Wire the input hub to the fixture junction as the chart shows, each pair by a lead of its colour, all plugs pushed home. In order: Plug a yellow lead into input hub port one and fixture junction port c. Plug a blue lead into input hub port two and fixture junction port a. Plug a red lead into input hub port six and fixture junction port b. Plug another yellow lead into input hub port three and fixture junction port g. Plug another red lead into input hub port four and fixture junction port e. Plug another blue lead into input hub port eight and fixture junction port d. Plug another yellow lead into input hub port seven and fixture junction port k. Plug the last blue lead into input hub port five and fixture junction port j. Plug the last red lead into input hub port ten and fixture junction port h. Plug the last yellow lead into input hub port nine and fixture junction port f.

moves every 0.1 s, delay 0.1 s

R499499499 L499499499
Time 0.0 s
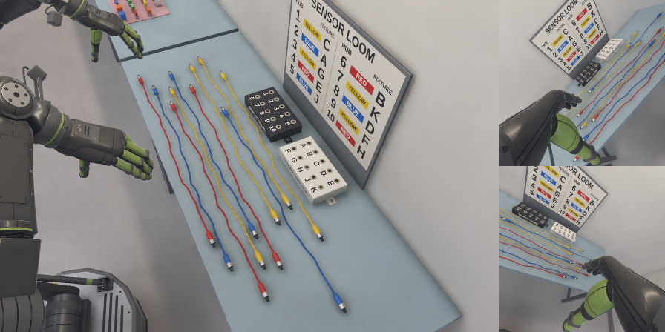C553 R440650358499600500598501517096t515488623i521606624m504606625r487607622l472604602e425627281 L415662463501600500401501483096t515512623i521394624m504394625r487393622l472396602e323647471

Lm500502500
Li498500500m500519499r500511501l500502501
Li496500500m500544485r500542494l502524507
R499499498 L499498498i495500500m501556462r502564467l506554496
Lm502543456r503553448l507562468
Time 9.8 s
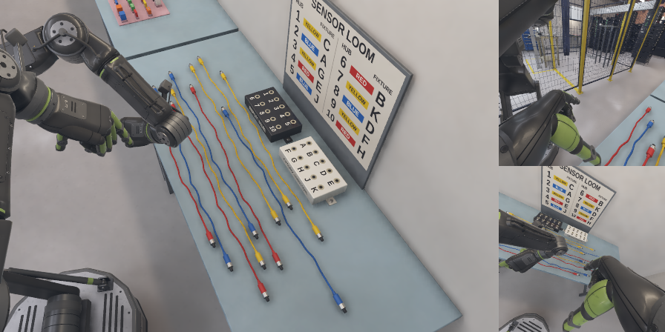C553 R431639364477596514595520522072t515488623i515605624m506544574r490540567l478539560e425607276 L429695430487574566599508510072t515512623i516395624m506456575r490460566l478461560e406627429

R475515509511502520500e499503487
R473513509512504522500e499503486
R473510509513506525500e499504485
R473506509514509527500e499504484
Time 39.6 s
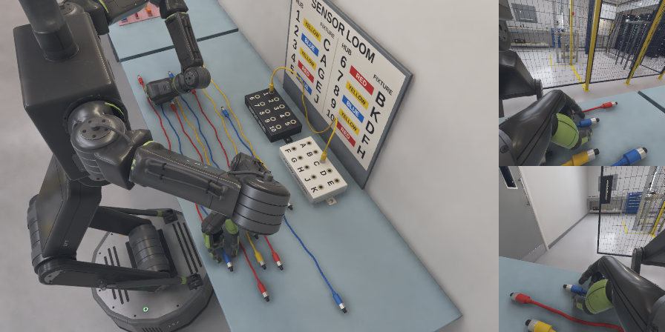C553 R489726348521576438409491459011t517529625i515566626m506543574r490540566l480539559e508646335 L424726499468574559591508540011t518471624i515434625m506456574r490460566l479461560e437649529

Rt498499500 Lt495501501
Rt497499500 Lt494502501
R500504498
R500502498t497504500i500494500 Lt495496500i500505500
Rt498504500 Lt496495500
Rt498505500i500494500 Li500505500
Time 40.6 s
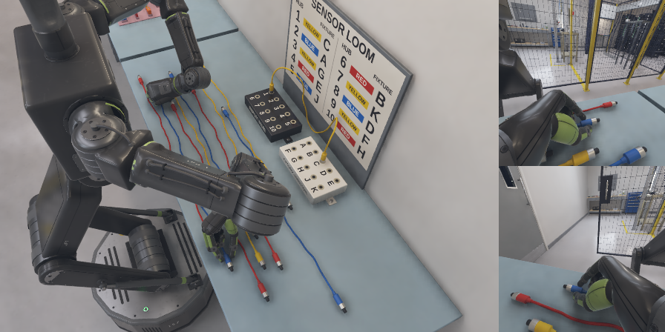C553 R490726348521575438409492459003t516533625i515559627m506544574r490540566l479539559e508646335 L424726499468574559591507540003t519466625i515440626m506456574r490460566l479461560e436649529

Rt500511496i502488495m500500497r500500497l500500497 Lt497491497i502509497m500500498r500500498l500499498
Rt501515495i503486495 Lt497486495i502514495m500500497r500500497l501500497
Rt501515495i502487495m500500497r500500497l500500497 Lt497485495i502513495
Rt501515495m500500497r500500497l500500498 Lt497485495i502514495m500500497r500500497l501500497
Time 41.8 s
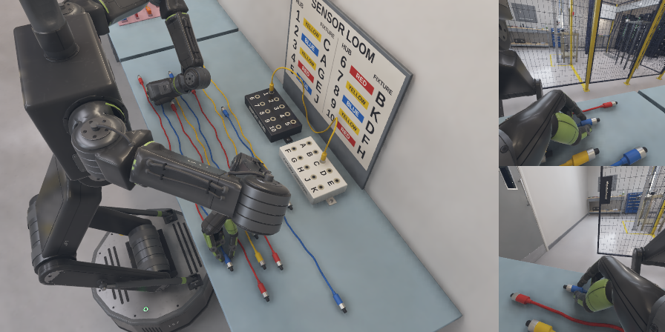C553 R489726348521575437409491459001t516535624i516558625m506544565r490540558l479540552e508646336 L424726499468574559591508540001t519465624i516442626m507456566r490459558l479460552e436649529

R498493501500500500500 L500492498500500499500
R497485503502502499500 L500485497500498497500t498487496i502513496l500499499
R497480504506506496500t501509497i502492497m500501499r500501499l500501500 L500481497500494493500t500491497i502509497m500499498r499499499l500499499
R497479505508509492500t501505499i501496499m500501500 L501480497500491489500t500493498i501507498m500499500l500499500
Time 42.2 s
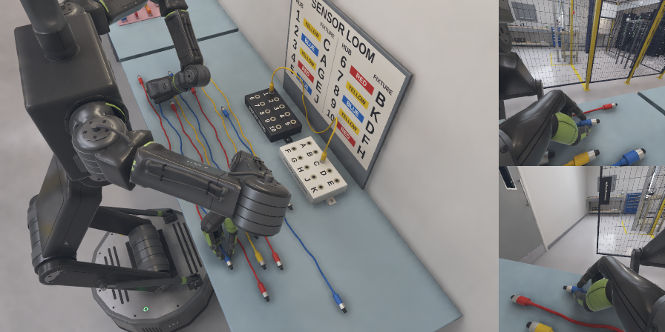C553 R489722349520576439408493461000t516536624i516556625m506544563r490541557l479541551e507643331 L425722498469576558590505542001t516465624i516441626m507456564r490459556l478459551e434645531

R498480505510511491500m500500501r499502500 L502480497500489487500m500500501r499499501
R500479506511512491500l500500501 L504479497500488485500t501493498
R503478508511512490500i500493498m500499502r500501501 L507477497500488485500r500500501l501501501
R505475511510512490500 L511475497500488486500e478478508
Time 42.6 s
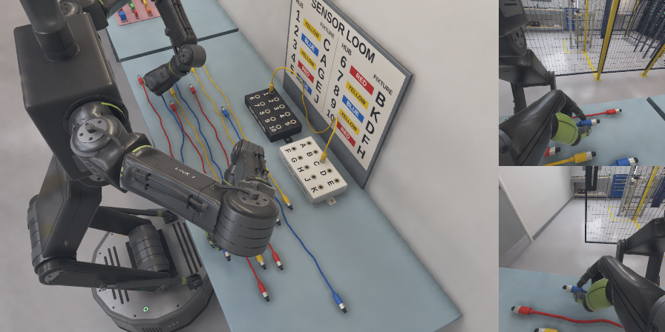C553 R489713352521583448403511478000t516536624i516557626m506544564r490543557l478542552e499638319 L427713497477581553581486557002t517465624i516441626m507455564r489458557l478458552e423636537

R508472513510512491500 L515471498500488486500e478477506
R510470515511511491500e486489485 L518469498500488486500e479479505
R511467518511512490500t500508498i501492498e488488488 L520466497501488485500
R513466519511512490500t500506498i501494498 L522465497501488485500
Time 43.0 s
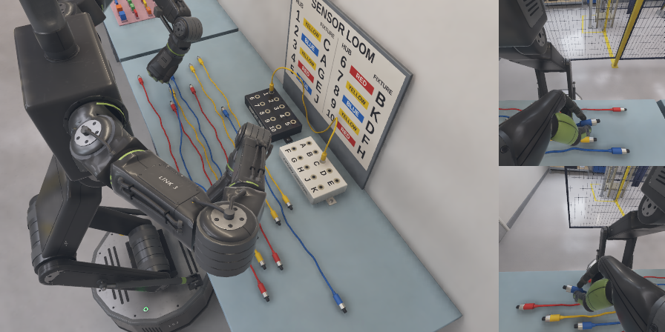C553 R493701358525587458404527498000t516535624i516557626m506544565r490543557l478541552e493633312 L434700495486586549565470570002t517465624i516441626m507455564r490458557l479459552e414626539

R515467519511512491500t501508498i501492498 L524466499500488486500t501492498m500500501
R519467521511512491500t501507498i501493497m500501499 L527466501500488486500t501493498
R523469522510512490500t501506498i501494498m500501500 L530468503500488485500
R528471522510512490500t501508498i501492497 L534471506500488485500e494486497
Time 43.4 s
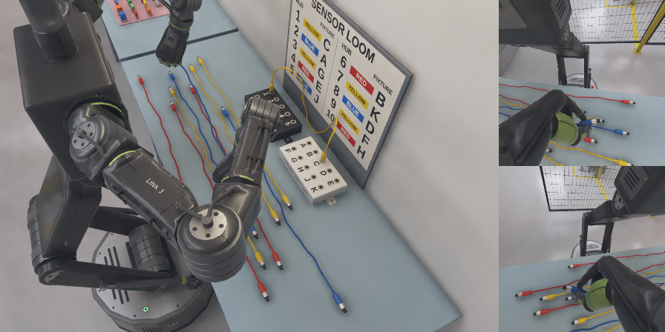C553 R501687368531589467411539522000t515535624i516556626m506545564r490543557l478541552e491629311 L446685495496588548543458580002t518466625i516441626m507456565r490458557l479459552e408621539

R535474523511511490500t501507498i501493498r499500499 L538474511501488486500e499487496
R540477523511511491500 L542477514501489486500e502491497
R542481522510510491500t502508497i502492497m500500499 L543481516500490486500t501491498i501508497e504495497
R544484522509510491500t502510497i502490496 L544484518500490487500t501492498e508496496
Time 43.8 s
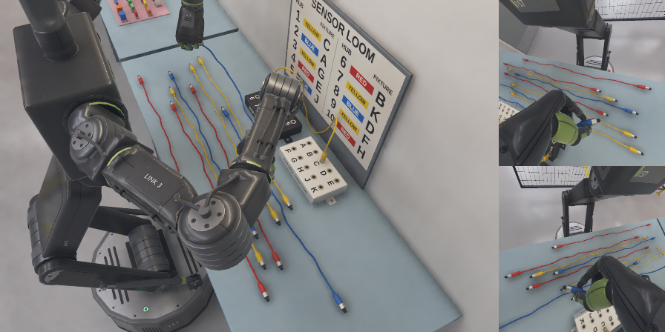C553 R518676378538589475422545543000t515536624i516557626m506545565r490543557l478541552e493625315 L464674500506587548518451585002t518465625i516441626m507455565r490458557l479459552e408616538

R545486522508509492500t502511497i502489496l500500499 L544486519501491488500t501490497i501509497m500500499e511498496
R545487522508509492500t502512496i502488495m500500499 L544487519501491488500t502489497i502511497r500499499l500499499e514498495
R545487523509509492500t502514495i502487495 L545488518501491488500t502488496i502512496m500500498e515497494
R544488525509509491500r500501499 L546489516501491488500t501487496i502514495e517498493
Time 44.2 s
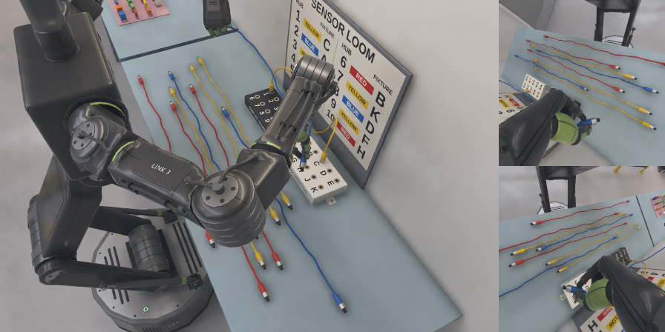C553 R539670388545587480435547560000t516536624i517556625m506545563r489543557l478541551e498622323 L485668508514585550496450586002t519465625i516441626m507455564r490458557l478459552e414615535

R542489528509510491500 L547490512501491487500t500486495i502515494e519499492
R536490533509509491500 L547491504500491487500r500500499e523498489
R524493541508507492500 L546493491500492489500
R510497548505505495500e512493533 L542497477501495493500i502514495
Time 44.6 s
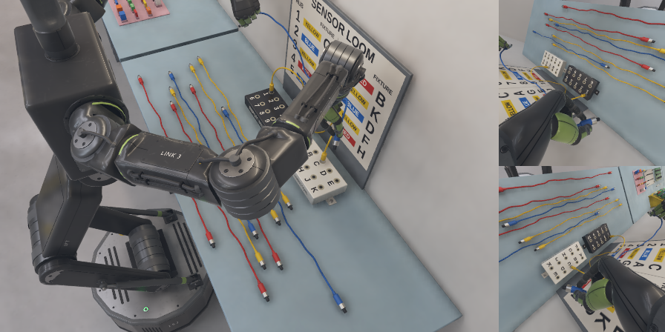C553 R556666402553584485450545574000t516536624i517556625m506545563r490543556l478541551e504620334 L506664512522582553476452584001t519465624i516442625m507455563r490457556l478458551e424614530

R496501551502502497500e511491537 L536501464501498496500
R486506551501500498500e509494535 L530506457500500498500
R482513548502500499500t502511497i501488496e508500531 L525513456499500498500
R483519540506501500500t502512496i501487495e507506521 L519520462496500495500
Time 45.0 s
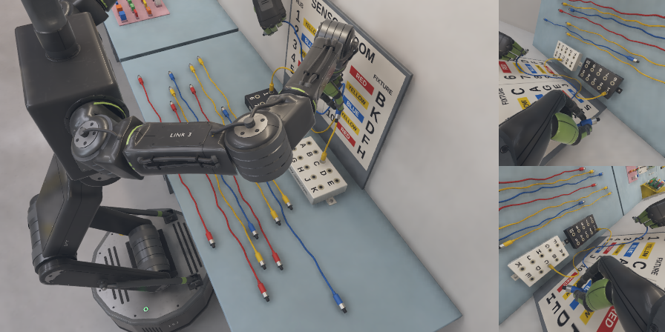C553 R555667424555582486454544577000t516536624i517556625m506545563r490543556l478541551e508617349 L522665496524581554470453583001t519465624i516441625m507455563r490457556l478458551e439614519

R488525526513501501500t502511497i501488496e506516501 L512526475492499490500
R492529515518501501500t503513496i502487495e504524484 L505530486488499487500
R494533507519501501500e502528478 L501532492487499486500
R495536504519501501500 L499535495487498486500
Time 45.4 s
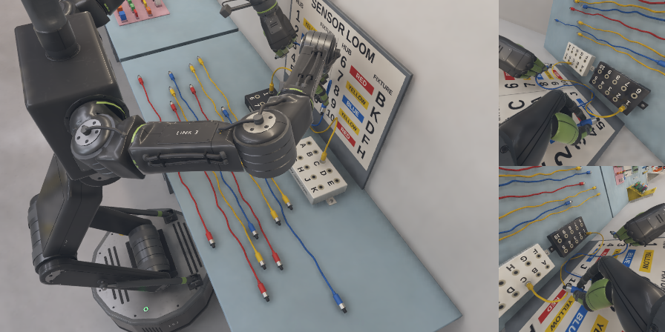C553 R551679436554584501456527585000t516536624i516556625m506545563r490543556l478541551e510625345 L528677486535583543463470588001t519465624i516441625m507455563r490457556l478458551e439621523

R497537501519502501500t502512496i502488496 L498537498487498486500
R497538499517502500500i502487495 L496538499488499487500
R497536498513501500500t501513495 L495536499491499490500e490526512
R498530498509500500500t501510497i501490497 L496530500494500493500t500490497i502511497e497520505
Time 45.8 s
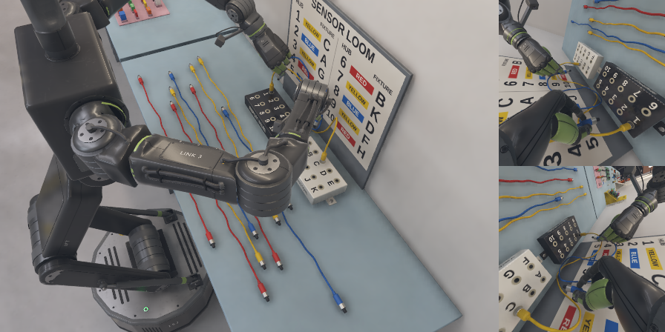C553 R549696437553582521458504591000t517536624i517556626m506545563r490543556l478541551e509639337 L528694484550581530457493590001t519465624i516441625m507455563r490457556l478458551e433634530

R498525498505500500500t500505498i500495498 L497525500496500496500t499494498i501507498
R498520499503500500500m500500501r500499501l501500501 L498520500m500500501r500500501
R498515500 L498515500l500501501
R498509500 L498510499500500499500i501507498m500500502
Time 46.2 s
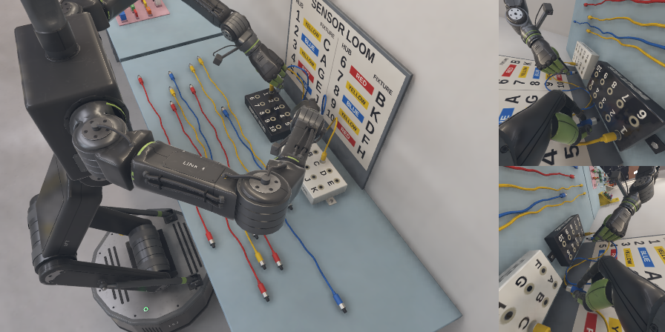C553 R549707436553580527458497591000t517535624i516556625m506545563r490543557l478541551e508645335 L528705485554580526457500590002t519466624i516441626m507455563r490457556l478458551e433640531

R498503500
hold
hold
Rm500499501r500500501l500500501
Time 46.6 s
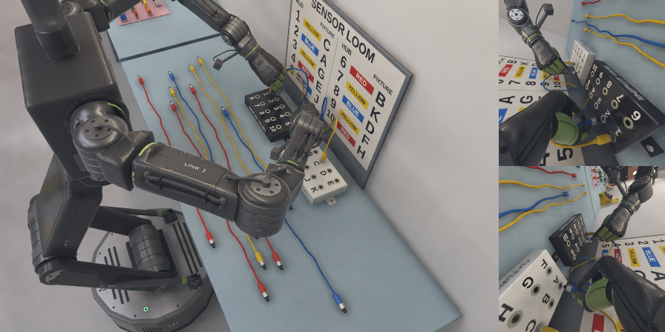C553 R549708436553580528458497591000t517535624i516556625m506545564r490542557l479541552e508646335 L528707484554580526457500590002t519466624i516441626m507455565r490457557l478459552e433641531

R498500501499500500500e502494504 L499501499
R496502501495500499500e504489510 L498504498502500502500
R495502501494499498500 L497505498
R496502501 L498503499501500501500
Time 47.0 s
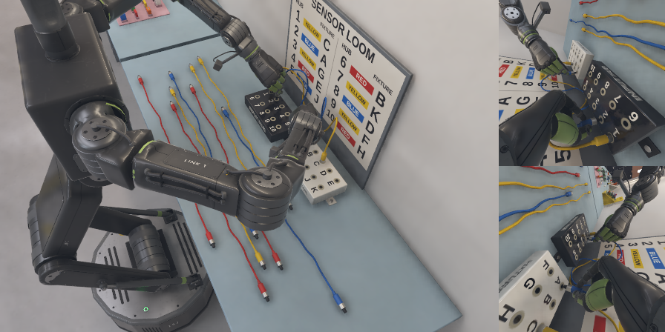C553 R548709437554581524457502590000t517535624i516556625m506544565r490542558l478541553e509643338 L528708484553580527457498590002t519466624i516441626m507455565r490457557l478459552e434641531

R498503500499500499500 L498503499
R499502500 L499502499
R500502500 L500502500
R501502501 L501502501
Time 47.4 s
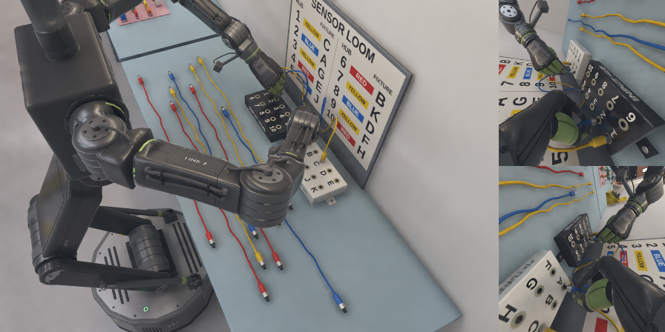C553 R548711437555581523457503590000t517535624i516556625m506544565r490542558l478541553e510643338 L528710484553580528457497590002t518466624i516441626m507455565r490457557l478459552e434642530

R502501501t500507498i501493498 L502501502
R502501501t500508498i501492498r500500499 L502501502t500491498i501508497
R501501500500500498500t501510497i502490497m500501499l500500499 L500501501501500498500t500490497i501510496m500500499
R497502497502501494500t501511497i502489496r500500498 L495502499504501494500t501488497i502511496r500500499l501499499
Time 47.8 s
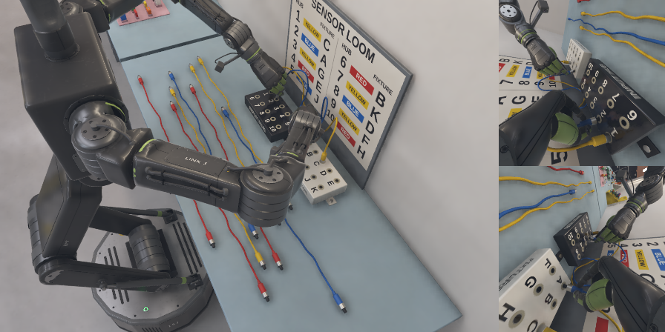C553 R549711437555580523457503590000t516536624i516556626m506544565r490542558l478541552e510643339 L529710485554580528457497590002t518465625i516441625m507455565r490457557l478459552e435642530

R492503495504500490500t502512496i502487495m500501498 L491503497505501490500t501487496i502512496m500500498
R488505496505499489500t502513496i502486495r500501499l500500499 L490504496505500488500t501486495i502514495
R490505496505500490500r500501499 L491504497505499489500t501485495r500499499
Rt499508497i501493497
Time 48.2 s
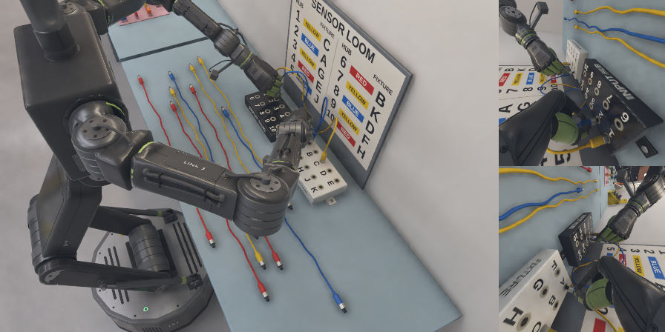C553 R546712436567569528458503591000t517540623i517551624m506545563r490543556l478541551e507648333 L526710483565568533457497590001t518465624i516441625m507455563r490457556l479458551e428654533

R499499499501500498500t499503499i501497499 L498502500
Rt498495501i500500501m500498512r500497510l501498509 Lt502486496
hold
Rt499497501i499500501
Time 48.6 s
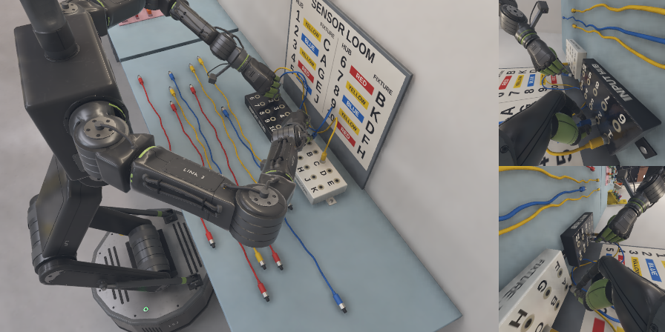C553 R547712436568568529458503591000t515537624i517551625m507543571r490540563l478539557e507650332 L526710483566567534457497590001t518465625i516441625m507455563r490457556l479458551e428655533

R499499499t500506499i500497498m500501502r500500502l501500501 L498501500500500500500
Rt501512497i502491496m500500497r500500497l501500497
Rt501515495i502488494l501500497
Ri502489496m500500497r500500497
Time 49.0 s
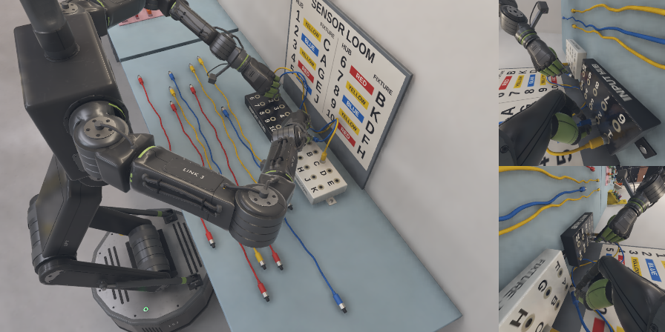C553 R547712435568568529458503591000t515540623i517550624m506543572r490540563l479539557e507650332 L526710483566567534457497590001t518465625i516441625m507455563r490457556l479458551e428655534

Rm500500497r500500497l501500498
Rt500501501i500501501m500500503r500500503l500500503
Rt500500501r500500504 L499502501
Rt500501501i500501501 L499503501
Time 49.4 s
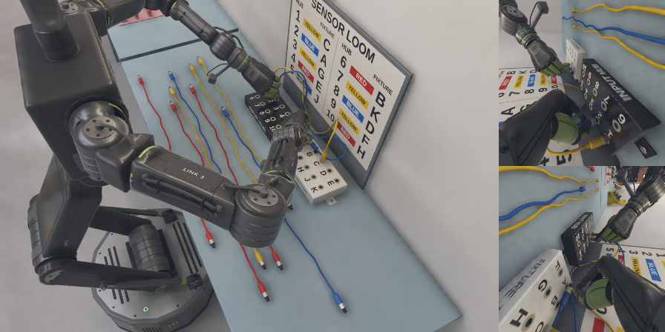C553 R547712435568568529458503591000t514540624i517552626m507543573r490540565l479539559e507650332 L526710483566567534457497590001t518465625i516441625m507455563r490457556l479458551e428655534

Rt500500499i500499499l500500501 L498504501499500500500
Rt501507497i501492497m500500499r500500499l500500499
Rt502512495i502487495m500500497r500500497l500500497 Lt503486495
Rt502514495i503486495l501500497 L499499500500500500500
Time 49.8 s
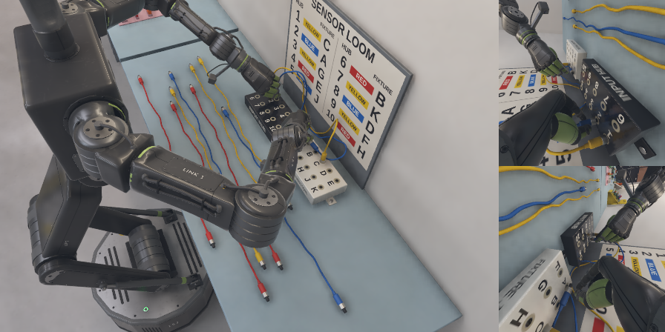C553 R546712435568568529458503591000t515540624i517551625m507543573r490540565l479539559e507650332 L526711483567567533457498590001t518465625i516441625m507455563r490457556l479458551e427656534

Rm500500497r500500497
Rm500500497r500500497l501501498
Rt501512495m500500497l500500498 L499500500
Ri498489495m500500497r500500497l500500498
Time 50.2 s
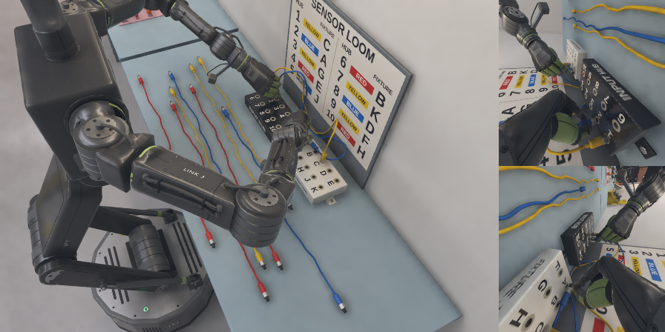C553 R547712436568568529458503591000t515541623i522549625m507543569r490540561l479540555e507650332 L526711483567567533457498590001t519465625i516441625m507455563r490457556l479458551e427656534

Rt500507497i497494497m500500497r500500497l500500498 Lt503482494i503517494
Rt500501499i496500499m500500497l500501498 L499501500t504473488i505526488
Rt500501499m500501498r500501499 L499502500t504470486i506529486
Rt500501499m500501500r500502500 L498506502
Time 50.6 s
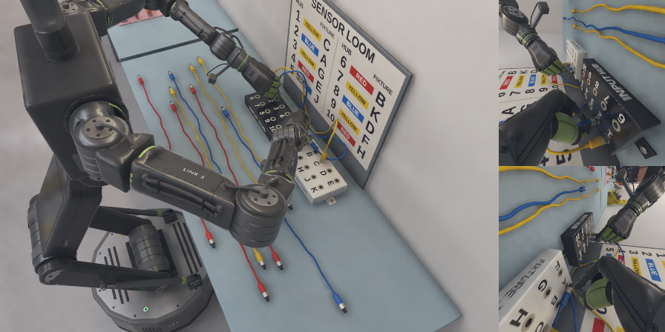C553 R546712435568568529458503591000t515540623i518551625m507543565r490540559l479540553e507650332 L526711483567566533457498590000t519464624i516442625m507455563r490457556l479458551e427656534

Rm500501501l500500501 L498511504499500500500i506529485
Ri500498500m500500502r500501501 L498514505
L497516505
Rr500500501 L498513505
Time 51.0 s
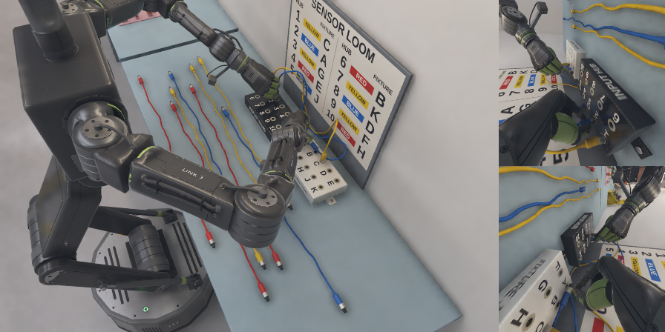C553 R546712435568568529458503591000t514539623i518551626m507544567r490542559l478540554e507650332 L526712484568566532458499591000t518463624i516441625m507455563r490457556l479458551e426658534

Rm500500501l501500501 Lt501471486i506530485
hold
Rt500503500i500498499
hold
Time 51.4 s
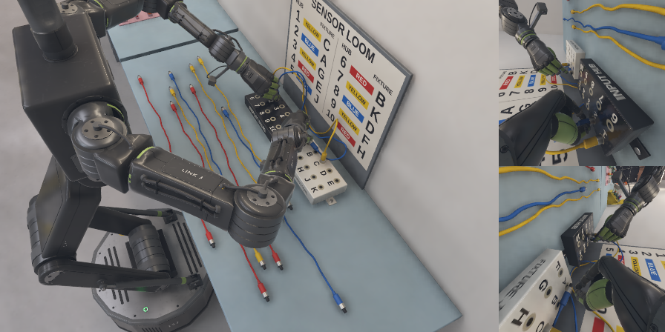C553 R546712435568568529458503591000t514539623i518551625m506544568r490542560l479540555e507649333 L526713484568566532458500591000t516462623i515440626m507455563r490457556l479458551e426658534

Lt502475489i506530487
R498496499t501499499i500502500m500500502r500499502l500500501 L499507503500499501500t502478491i505526489
R497493498500501500500t500492500i499509501m500500504r500498503l500499503 L499504502t501485494i503519493
R498493499500502500500t501488501i499515501m500500506r500499505l500499504 L499501501500500500500t500495498i501507498
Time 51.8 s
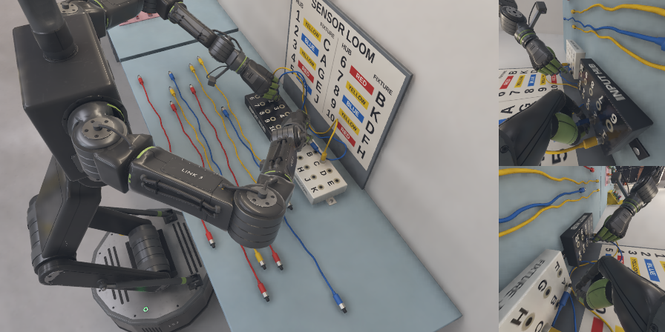C553 R546711435568568529459503591000t514538623i518553625m506544570r490541562l479540556e506649332 L526713484568566532457500590000t516462623i515439626m507455563r490457556l479458551e426658534

R497493499501503501500i498513500r500500504l500499504 L499499500t500501500i500499500
R496492500501505502500i498507500r500500502l500500502 L499499500t500503500i500497500
R497493500501508503500t500498500r500500501l500500501 Lt500504500i500496500
R497494499502509503500i499500500 L499497499t500508500i500495499m500499503r500502503l500502504
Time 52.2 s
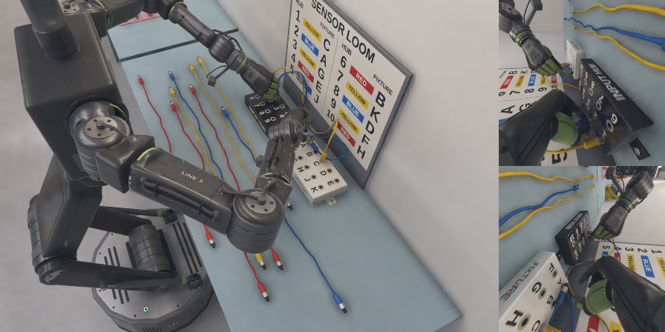C553 R545708435568569524466501594012t515528624i515566626m507544574r491540565l479539559e506652330 L526713484568566532458500591004t516465623i515436626m507455563r490457556l479458551e426658534

R498494499502509503500 L497496499t499507501m500501504r500501503l500501503
R498495500501509504500 L495493498i499499500m499501508r500502507l501502506
R498495501501510504500 L492490497i500501500m499500505r500501504l500501504
R498496501502510503500t500501500 L488484495m499499504l500500503
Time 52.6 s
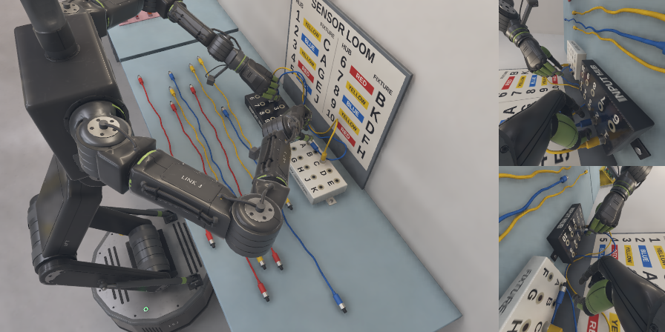C553 R545707434566573516480497598011t515528624i515565626m507544574r491540566l479539560e505655330 L524710483568566532458500591012t515472624i515433626m506456570r490459562l479461557e425657535

R499497501502509503500 L484480493501501501500m500500502r500500502l500500502
R499497500502509503500 L484479492502504504500m500500502
R499497500502510504500 L485480493503507509500m500500502r500500502
R500498501501510504500 L487484496503509512500m500500502r500500502l500500501
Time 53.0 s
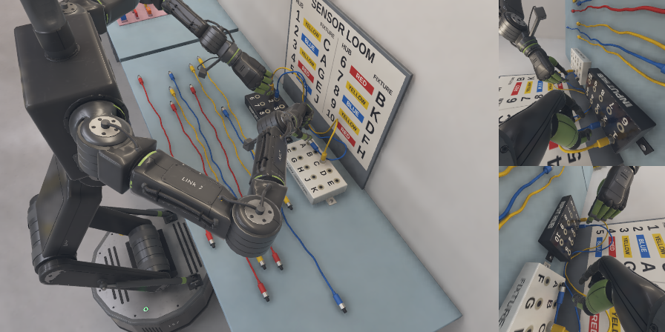C553 R545706434564576509494493600010t515529624i515565626m507544574r491540566l479539560e505658331 L517702480565569530463495593012t515472624i515434625m506456572r490459564l479461558e424647537

R500498501501509503500 L489488498504510514500m500500502
R500498500502509503500 L489489500505510514500
R500498500502510503500 L486489501504510514500m500500501r500501501
R500498500501510503500 L481490502504510515500
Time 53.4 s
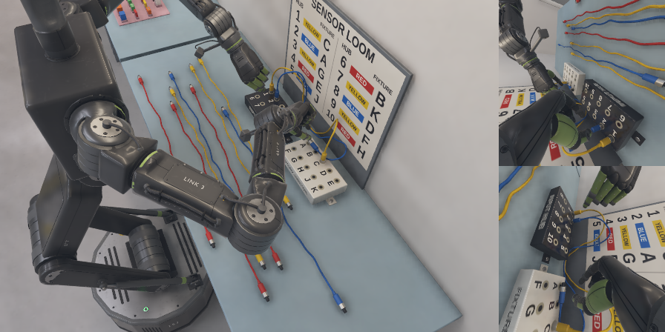C553 R545706434561579501509491599010t515529624i515565626m507544574r491540566l479539560e506660334 L512698480554580526480482596012t515472624i515434625m506456574r490459565l478460559e427629534

R500498501501509504500 L476491503504511515500e498490499
R500498501502509504500 L471492505504511515500e494494502
R500498501502510503500 L466493508504511514500e490495504
R500499500501510503500 L460494510504511515500
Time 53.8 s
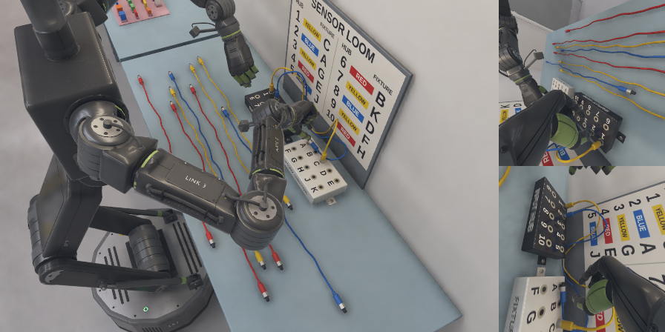C553 R545706434556583495524490596010t515529624i515565626m507544574r491540566l479539560e507662337 L499695482540588523501474597012t515472624i515434625m506456574r490460566l478460559e424626535

R500499500501509504500 L455494512504510515500
R501499500502509504500 L452495512504510514500
R501499501502510503500 L451495513504510513500
R501499501501510503500 L451496514504509513500e479496506
